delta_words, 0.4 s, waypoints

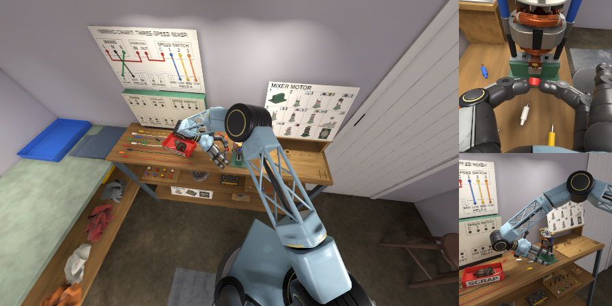R -18 734 551, 86 50 -11, -12 -1 -99, 12, tips 0 -21 158, 30 107 171, 0 15 160, -30 103 172. Camera 807, 0 81 58, 100 0 0

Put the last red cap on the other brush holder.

R right 4 up 1 away 2 tipaway 0 close 12t500505498i500499501m500493497r500491504
